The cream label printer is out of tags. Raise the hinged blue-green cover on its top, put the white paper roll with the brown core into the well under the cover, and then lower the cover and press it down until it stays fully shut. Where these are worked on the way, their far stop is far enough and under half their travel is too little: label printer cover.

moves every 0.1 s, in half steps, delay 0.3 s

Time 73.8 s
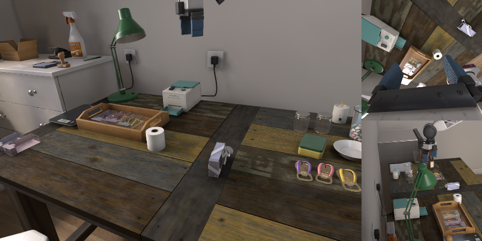C524 R510519468500600500533500406094e426409350

hold
R498508508502498499500
R493518520504492495500
R489530534508486491500
R485538546511482487494
R482546557513478486500
R479552565514474485491
R476556571517472481500
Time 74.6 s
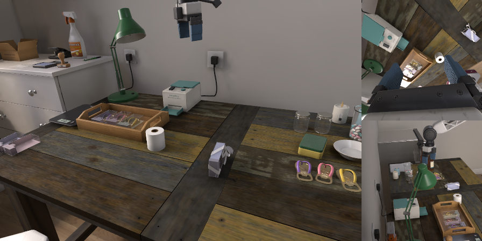C524 R508524475506600505541503409088e426410353

R477558573517472481490
R477558573517472481500
R479560572520472482490
R479560572520472482500
R482560573517472481490
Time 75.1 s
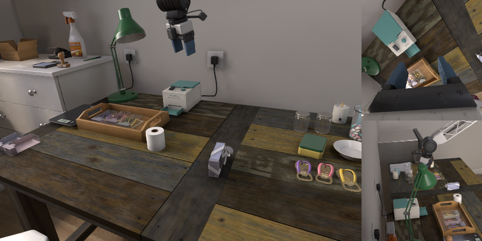C524 R503539493518596522563506423069e427415363

R482562573517472481500
R483564572519470480500
R489560569520472482500
R491560565516474484500
R493552557513480486500
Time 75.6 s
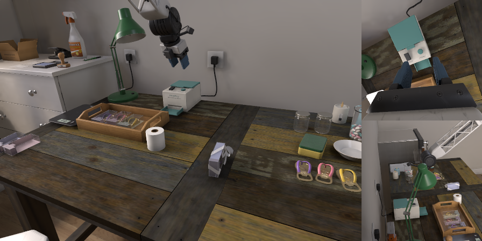C524 R498555512525587542582504443049e428423376

R499546547508486491500
R503538533
R505528525503498498500
R503516514
hold
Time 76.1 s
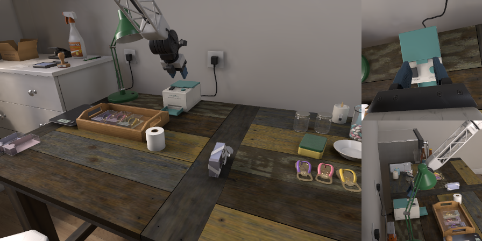C524 R497569526526580553590500456049e432431388

hold
R500504500
R503516505
R503528510
R502532508
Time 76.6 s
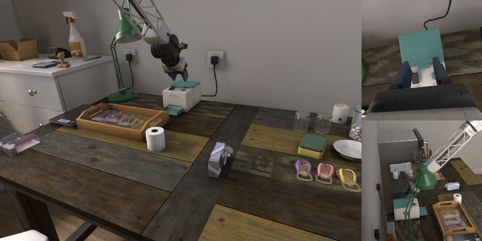C524 R497571528526580554590500456049e433433390

R500528504
R501520502
R501514502
hold
R500504500
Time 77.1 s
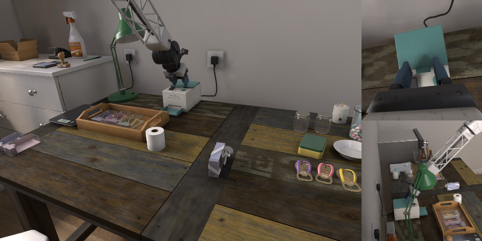C524 R498578529526580554590500456049e434437394

R500500500500500500475
hold
R500500500
hold
hold
hold
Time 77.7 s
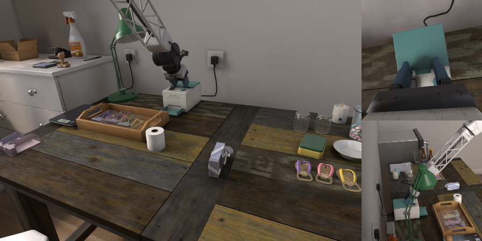C524 R498579529526580554590500456049e435437394

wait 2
R500490500498500501500
R501480502495500503500
R503464505493500504500
R505454509491500505500
R510446517489500504500
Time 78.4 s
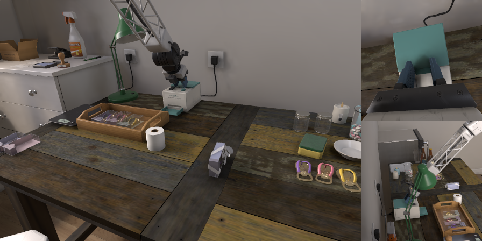C524 R498578529526581553590500456036e435437394

R513444527487500505500
R519440537488500507500
R521448545488500507500
R525456552487500505500
R527466556485500506500
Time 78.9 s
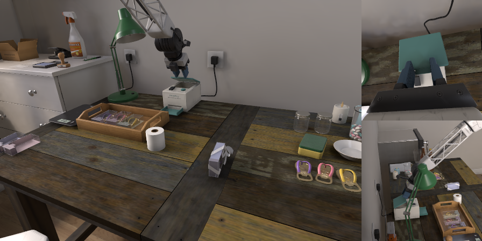C524 R500565534521587544590500457036e435435394

R529474559488500507500
R530484561487500505500
R526494559489500504500
R523500552491500505500
R519506542493500504500
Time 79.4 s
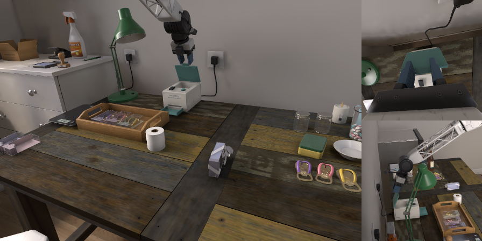C524 R506555547515593533590500456036e440443405

R516508532493500504500
R511508524
R507506517498500501514
R503504510
hold
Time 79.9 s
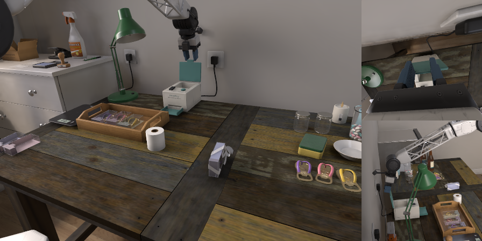C524 R512555559511596524590500456036e444452414

hold
R500502500
hold
hold
hold
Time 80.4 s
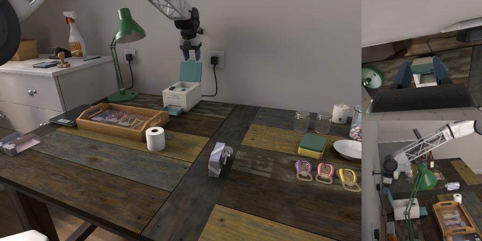C524 R513556560511597524590500456050e445454415

R494490485
R487482468
R480476449500498500500
R477480432498496501508
R475482415496490500500
R471490404493484499515
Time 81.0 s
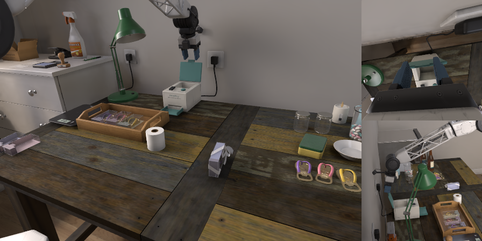C524 R510553554511597524590500457050e443448410

R468500396491480500500
R470504395492480502507
R470506395494480501500
R470510395491478500507
R470512395491478500500
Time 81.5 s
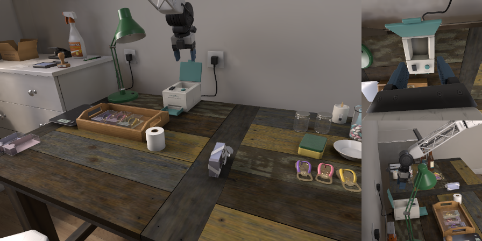C524 R503551529508598520595499470072e437433393

R472514394491480500507
R472512394491480500500
R472510394491478500500
R472512394491478500500
R472510394492480502500
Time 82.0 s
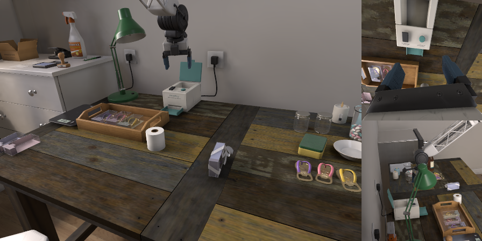C524 R495554501504599515599497489086e431423376

R472510394492480502500
R472512394491480500503
R472512394491480500500
R473512396493478499500
R473516396493478499500
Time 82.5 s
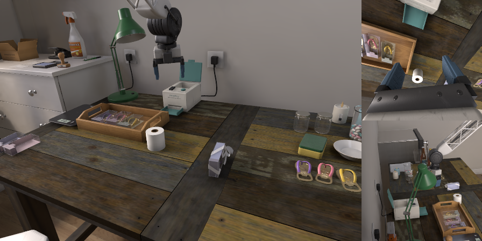C524 R487558473501600509600498508086e424415359

R474524398491480500500e479478452
R474536402491480500500e486482464
R475548408492480502500
R480562424494486501500
R486570443
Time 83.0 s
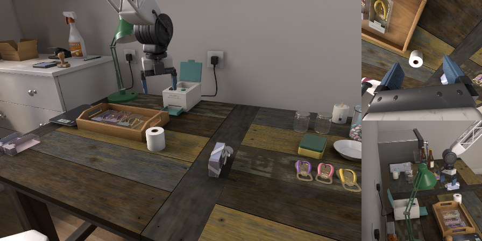C524 R479563446500600503596499527089e418409345

R491568464
R494558481
R498546492
R499532498
R500516500
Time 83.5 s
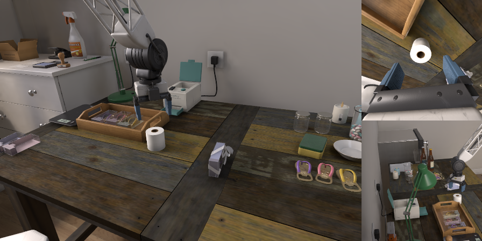C524 R476580432500600500594500533089e421411347

hold
hold
hold
R500516500500500500497
R500530500500500500490
R497536499
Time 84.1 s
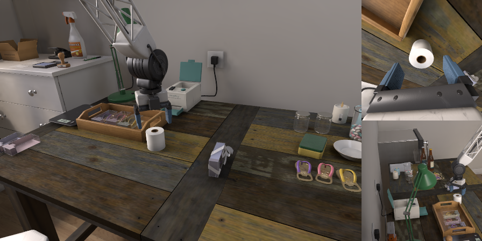C524 R476584432500600500595500533089e422413349

R497532499500500500486
R500526500
R500516500
R500508500
hold
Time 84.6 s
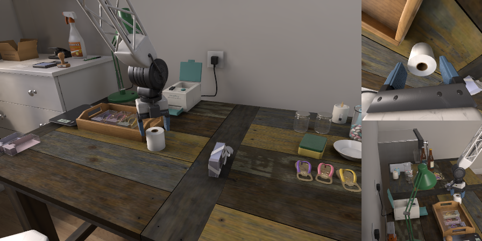C524 R475592432500600500595500533075e426416355

hold
R500500500500500500473
hold
hold
hold
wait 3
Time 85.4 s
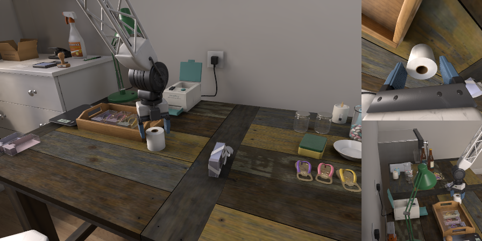C524 R475593432500600500595500533073e426416355

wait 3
R500484500
R500466500
R502444503500498500500
R502430508500496500500
R504414519500488500500
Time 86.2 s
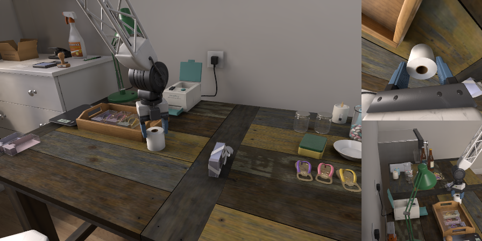C524 R475591432500600500595500533061e425415353

R506408531500480500500
R513412550500476500500
R518424568500474500500
R522442587500474500500
R523460597500474500500
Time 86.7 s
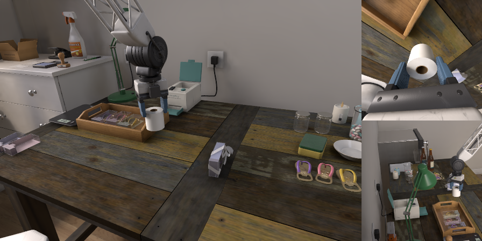C524 R477571437500600500590500543061e418409344

R524478603500474500500
R526488607500476500500
R525496608500476500500
R525498608502474499500
R526498607502474499500
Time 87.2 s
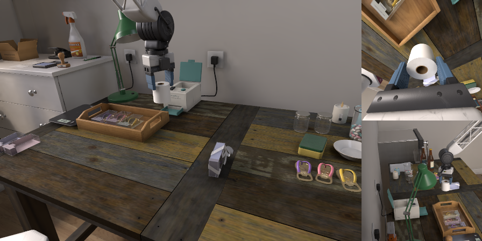C524 R483559461500600499578500563061e423413357

R526498607502474499500
R526498607500474500500
R525498608500474500500
R525500608503474501500
R526502607503476501500
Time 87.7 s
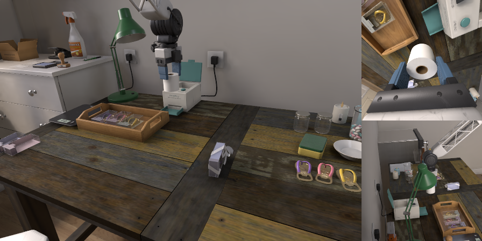C524 R490558490500600499561500579061e431422377

R526504607500484500500
R525504605500492500500
R522508596
R521514585
R517520566502500499500
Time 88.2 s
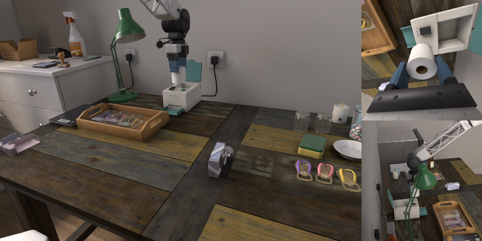C524 R497558518500600499544501590061e438436397

R513526550
R508526530
R503522514
R502512503
hold
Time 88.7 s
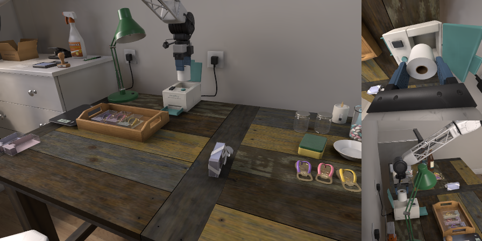C524 R501563537500600500543500590061e442447409

hold
hold
R499514498
R499532498
R500546500
R500550500
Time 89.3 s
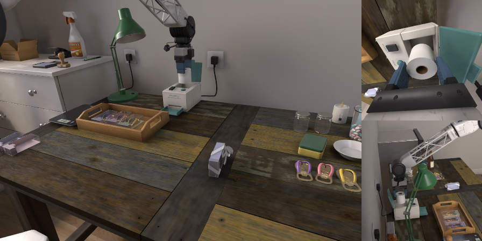C524 R502566538500600500544500590061e442448410

R500550500
R500546500
R500540500
R500534500
R500528500
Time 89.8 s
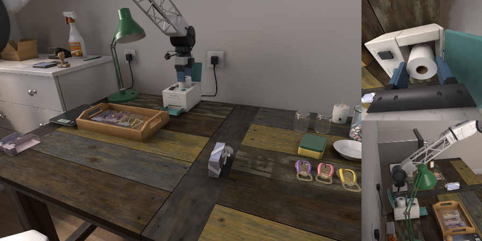C524 R502578538500600500544500590061e444453414

R500522500
R500516500
R500510500500500500510
R500506500500500500504
hold
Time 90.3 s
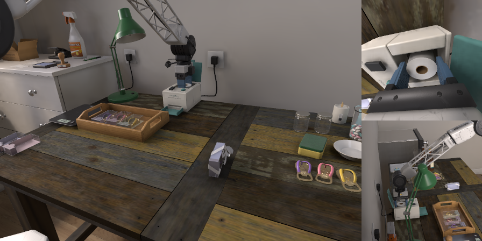C524 R502586538500600500544500590061e445456416

hold
hold
hold
hold
hold
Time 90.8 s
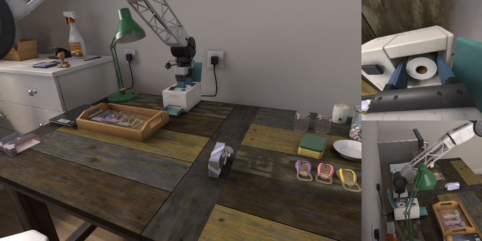C524 R502587538500600500544500590065e445456416

R500484500
R500466500
R500446500
R500436500500500500460
R501420502502500499460
R501410502505500497460
R502406508514500492500
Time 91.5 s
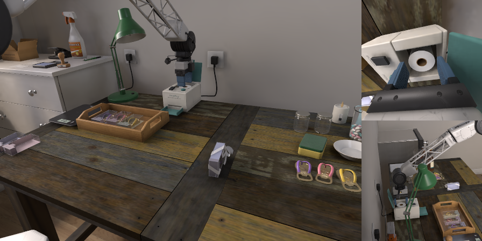C524 R502577538500600500544500590065e444452413

R507406517522500490500
R516416537525500488460
R526432554527500487463
R533462571527500487500
R537488578525500488500
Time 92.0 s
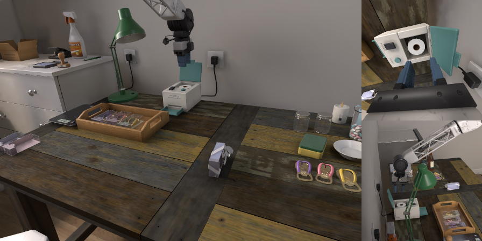C524 R503553542507599514543484589025e439442404

R532516569517500493500
R526530554
R518540536
R510538522
R503530510
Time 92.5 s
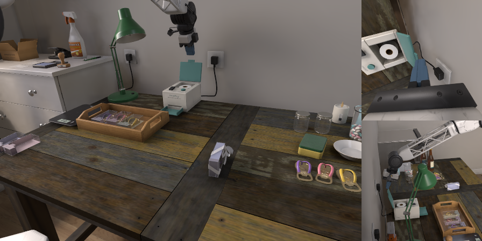C524 R512551559515594530541466585000e443449411

R502522503
R500512500
R500506500
hold
hold
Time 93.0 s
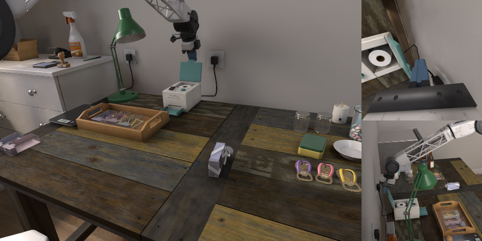C524 R513558562515594531541466585000e444453415

R497500490
R492500482
R487496473498500501500
R482494464497500502500
R479494455493500504500
R475500448489500504500
